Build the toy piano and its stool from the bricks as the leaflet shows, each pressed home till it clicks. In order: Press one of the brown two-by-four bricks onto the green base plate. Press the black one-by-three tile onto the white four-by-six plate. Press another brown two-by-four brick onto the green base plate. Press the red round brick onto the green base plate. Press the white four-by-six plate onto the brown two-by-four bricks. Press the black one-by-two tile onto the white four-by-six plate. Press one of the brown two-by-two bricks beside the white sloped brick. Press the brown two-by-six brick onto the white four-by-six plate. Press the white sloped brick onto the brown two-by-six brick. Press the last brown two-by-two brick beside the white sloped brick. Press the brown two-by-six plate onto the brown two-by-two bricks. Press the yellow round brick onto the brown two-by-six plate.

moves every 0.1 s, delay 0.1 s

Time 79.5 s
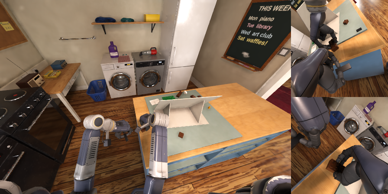C541 R500644340500600500451500587025t514527624i523567625m506567625r490543556l478542551e505619247 L470644324500600500412500453005t518468607i518441608m506455563r490457557l478458551e439635254

B498538431
B498541428
B498543425
B498544422
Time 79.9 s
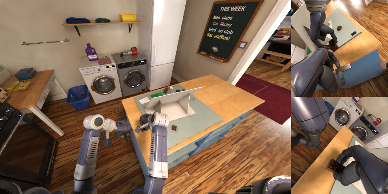C541 R500644340500600500451500587025t514527624i523567625m506567625r490543556l478542551e504619247 L470644325500600500412500453005t518468607i518441608m506455563r490457557l478458551e439635254

B498544420
B498545418
B498546417
B498546417
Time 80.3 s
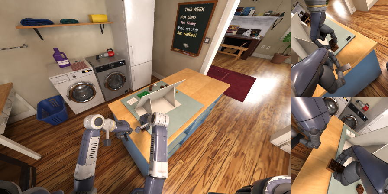C541 R500644340500600500451500587025t514527624i523567625m506567625r490543556l478542551e504619247 L470644325500600500412500453005t518468607i518441608m506455563r490457557l478458551e439635254

B498546418
Rt505538483i499479492m499479490 B498546419
B498545420
B498543422
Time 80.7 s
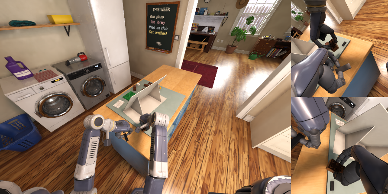C541 R500644340500600500451500587025t515527624i524567625m505567625r490543556l478542551e505619247 L470644325500600500412500453005t518468607i518441608m506455563r490457557l478458551e439635254

Ri497480493m500480491 B498542425
B498540428
B498538432
B497536436
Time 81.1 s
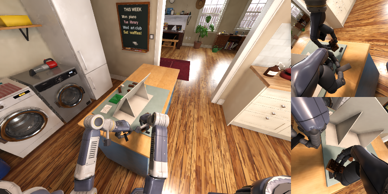C541 R500644340500600500451500587025t515527624i525566625m505567625r490543556l478542551e505619247 L470644325500600500412500453005t518468607i518441608m506455563r490457557l478458551e439635254

B497534440
R501499498 B498530445
B498527451
B498524457
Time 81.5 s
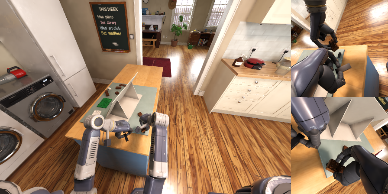C541 R500644340500600500450500587025t515527624i525566625m505567625r490543556l478542551e506619247 L471644325500600500412500453005t518468607i518441608m506455563r490457557l478458551e440635254

B498521462
B499518469
B499514475
B499510482
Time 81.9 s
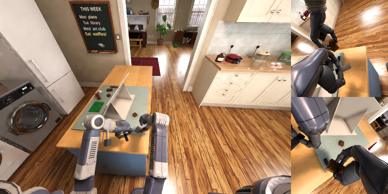C541 R500644340500600500451500587025t515527624i525566625m505567625r490543556l478542551e506619247 L470644324500600500412500453005t518468607i518441608m506455563r490457557l478458551e440635253

B499506489
hold
Rt506539483 B500502498
B499506497
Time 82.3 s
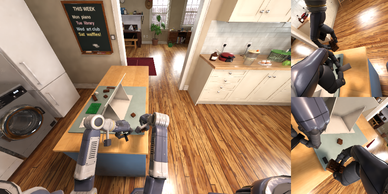C541 R500644340500600500451500587025t515527624i525566625m505567625r490543556l478542551e507619247 L470644324500600500412500453005t518468607i518441608m506455563r490457557l478458551e441635252

B497512495
B496517493
B495521490
B494525488
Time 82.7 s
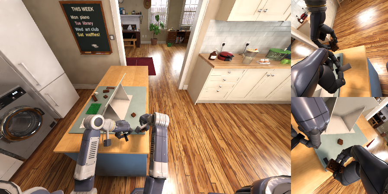C541 R500644340500600500450500587025t515527624i525567625m505567625r490543556l478542551e505619246 L470644324500600500412500453005t518468607i518441608m506455563r490457557l478458551e439635252

B493529486
B493534484
B492538482
B491542480
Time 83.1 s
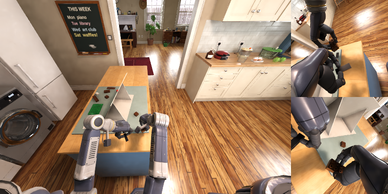C541 R500644340500600500451500587025t515527624i525567625m505567625r490543556l478542551e506619247 L470644324500600500412500453005t518468607i518441608m506455563r490457557l478458551e440635252

B490545478
B490549476
B489552475
B488555474
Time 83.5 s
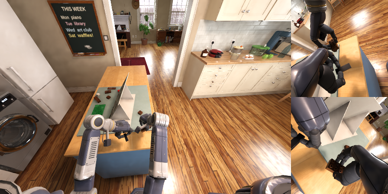C541 R500644340500600500451500587025t515527624i525567625m505567625r490543556l478542551e503619246 L470644324500600500412500453005t518468607i518441608m506455563r490457557l478458551e437635252

B488557473
B488559472
Lt499494496i501507497r500500499 B487562470
B486564469
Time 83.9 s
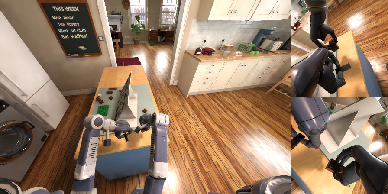C541 R500644340500600500451500587025t516527624i525567625m505567625r490543556l478542551e503619246 L470644324500600500412500453005t518468607i518441608m506455563r490457557l478458551e437635252

B486565469
B487566469
B487567468
B486567468
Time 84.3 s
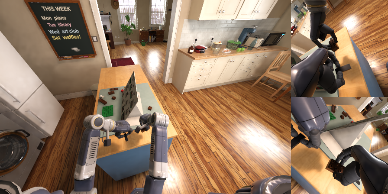C541 R500644340500600500451500587025t516527624i525567625m505567625r490543556l478542551e506619248 L470644325500600500412500453004t517467606i518441609m506455563r490457556l478458551e440635253

B486567468
B486567468
B486567468
B486566468
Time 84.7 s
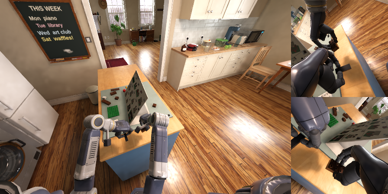C541 R500644340500600500451500587025t516527624i525567625m505567625r490543556l478542551e503619246 L470644325500600500412500453004t517467606i518441609m506455563r490457556l478458551e437635252

B487565469
Ri496479492 B487563470
B487561471
B488558472
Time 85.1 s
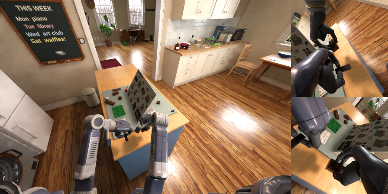C541 R500644340500600500451500587025t516527624i524567625m505567625r490543556l478542551e507619247 L470644325500600500412500453004t517467606i518441609m506455563r490457556l478458551e441635253

B488556473
B489554474
B489551476
B490547478
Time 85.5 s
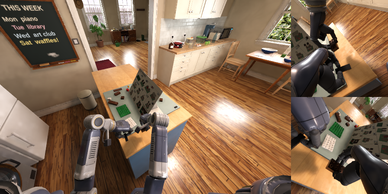C541 R500644340500600500451500587025t516527624i523567625m505566624r490543556l478542551e504619247 L470644325500600500412500453004t517467606i518441609m506455563r490457556l478458551e438635252

B490543479
B491540481
B492536483
Rt503539483i498478492 B493532485
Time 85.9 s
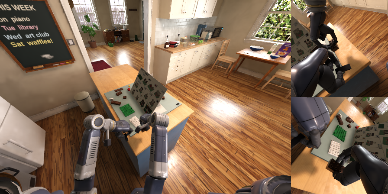C541 R500644340500600500451500587025t516527624i523567625m505566624r490543556l478542551e505619247 L471644325500600500412500453004t517467606i518441609m506455563r490457556l478458551e439635253

B494527487
B495523489
B496519491
L502499499 B497514493
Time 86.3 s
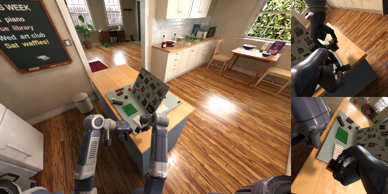C541 R500644340500600500451500587025t516526624i523567625m505566624r490543556l478542551e507619247 L471644325501600500412501453004t517467606i518441609m506455563r490457556l478458551e441635253

Lt501495497i502508495 B498509495
B499505498
B501505498
B504513496
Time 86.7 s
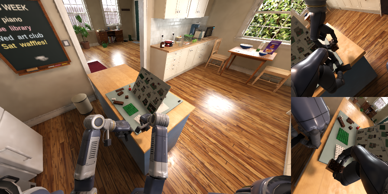C541 R500644340500600500451500587025t516526624i523567625m505566624r490543556l478542551e507619247 L471644324500600500412500453004t517467606i519441609m506455563r490457556l478458551e441635252

B508527492
B512539489
B515548486
B517553485
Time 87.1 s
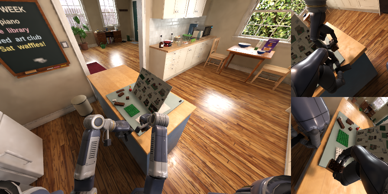C541 R499644340499600500451499587025t516526624i523567625m505566624r490543556l478542551e504619248 L469643325500600500412500453004t517467606i519441609m506455563r490457556l478458551e438635253

Rt502539483 B517554484
B516550485
R504499498500500500500 B514544487
R504499498 B511535490
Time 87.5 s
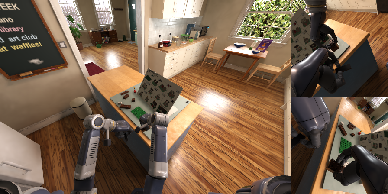C541 R501644340500600500450500587025t514526624i523566625m505566624r490543556l478542551e506619247 L471644324501600500412501453004t517467606i519441609m506455563r490457556l478458551e440635253

B507523493
B503510497
B505507499
B514515500
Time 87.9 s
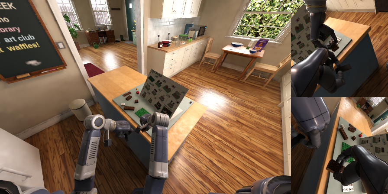C541 R501644339501600500450500587025t514526624i523566625m505567624r490543556l478542551e509619246 L472644324501600500412501453004t517467606i519441609m506455563r490457556l478458551e443635252

B525526500
B532535500
B536539500
B535538500
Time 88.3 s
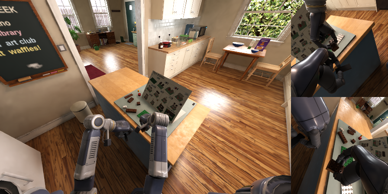C541 R499644340500600500450500587025t514526624i523566625m505566624r490543556l478542551e503619250 L470643325500600500412500453004t517467606i519441609m506455563r490457556l478458551e437635255

B530533500
B522524500
B511512500
B506505500
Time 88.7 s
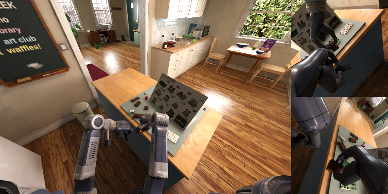C541 R501644339501600500450500587025t514526624i523566625m505567624r490543556l478542551e508619245 L471644323501600500412501453004t517467606i519441609m506455563r490457556l478458551e442635251

B511509500
B521519500
B531528500
B539534500
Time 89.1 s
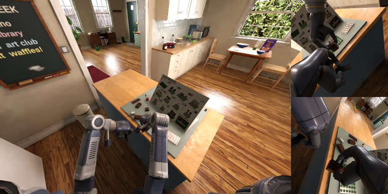C541 R499643341500600501451499587025t514526624i523566625m505566624r490543556l478542551e502619252 L469643326500600501412500453004t517467606i519441609m506455563r490457556l478458551e436635257

B544538500
B544538500
B541536500
B535531500
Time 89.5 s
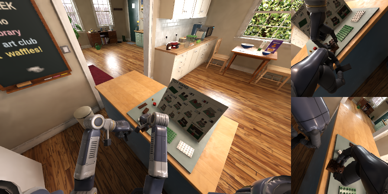C541 R500644339501600500451500587025t514526624i523566625m505566624r490543556l478542551e505619248 L471644324501600500412500453004t517467606i519441609m506455563r490457556l478458551e439635253

B527524500
Lt501496498 B518515500
B508507500
hold
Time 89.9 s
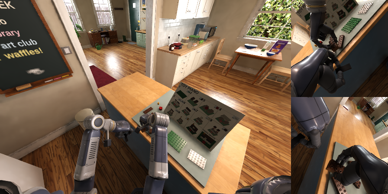C541 R501644339501600500450500587025t514526624i523566625m505566624r490543556l478542551e508619246 L471644323501600500412501453004t518467607i519441608m506455563r490457556l478458551e442635251

Rt505539483
hold
hold
hold
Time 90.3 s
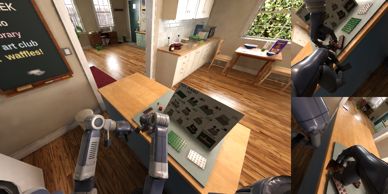C541 R500644340500600500450500587025t514526624i523566625m505566624r490543556l478542551e506619248 L470643324500600500412500453005t518468607i519441608m506455563r490457556l478458551e440635253

hold
hold
hold
hold
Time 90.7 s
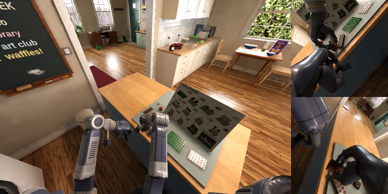C541 R500644340500600500450500587025t514526624i523566625m505566624r490543556l478542551e507619247 L470644324500600500412500453005t518468607i519441608m506455563r490457556l478458551e441635252

R501489499e490491504
R500478500e481482507
R500470499e481481510
R501467499
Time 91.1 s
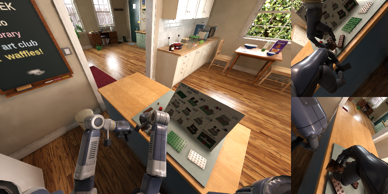C541 R500638340500600500451500587025t514526624i523566625m505566624r490543556l478542551e500614249 L470644324500600500412500453005t518468607i519441608m506455563r490457556l478458551e440635252

R502471499
R502479499
R501489499
hold
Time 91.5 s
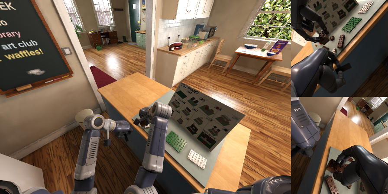C541 R500626340500600500451500587025t514526624i523566625m505566624r490543556l478542551e497609253 L470643324500600500412500453005t518468607i519441608m506455563r490457556l478458551e440635252

hold
R501488499e492488504
R501475499e482474507
R501465499e475461508
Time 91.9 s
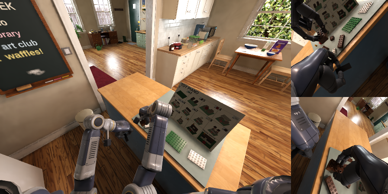C541 R500623340500600500451500587025t514526624i523566625m505566624r490543556l478542551e493604254 L470644324500600500412500453005t518468607i519441608m506455563r490457556l478458551e440635252

R500464498e477459507
R500475498e487475504
R500490498
hold
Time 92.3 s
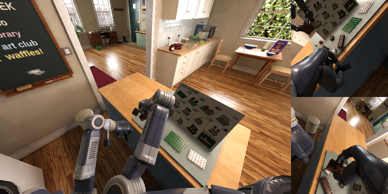C541 R500611340500600500450500587025t514526624i523566625m505566624r490543556l478542551e487593256 L470644324500600500412500453005t518468607i519441608m506455563r490457556l478458551e441635252

hold
hold
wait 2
R502501498
R503504498e502507499 Lt499495497
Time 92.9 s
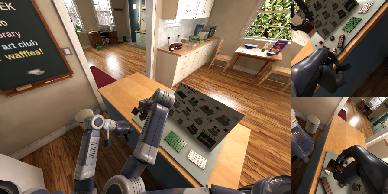C541 R500611339500600500450500587025t514526624i523566625m505566624r490543556l478542551e487593256 L470644324500600500412500453005t518468607i519441608m506455563r490457556l478458551e441635252

R503507497500501500500e505512498
R504510496e508516498
R505513495500501500500e510518497
R507515495500502500500e512522495
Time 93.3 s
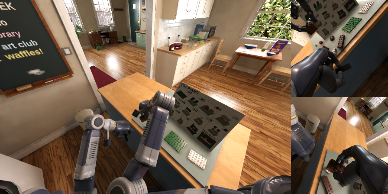C541 R501615338501600500451500587025t514526624i523566625m505566624r490543556l478542551e490599255 L470644324500600500412500453005t518467607i519441608m506455563r490457556l478458551e441635252

R509517494e515525495
R511518493500501501500e518527494
R513519492500502501500e523529493
R515520490e527530492
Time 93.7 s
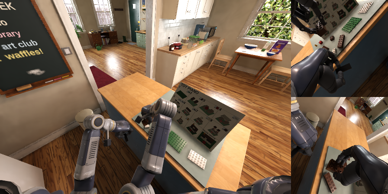C541 R505623336500600500454500589025t514526624i523566625m505566624r490543556l478542551e499611252 L470644324500600500412500453005t518467607i519441608m506455563r490457556l478458551e441635252

R516519489e530530492
R518518488e533529492
R519517487e537528492
R521514486500499500500e540526491
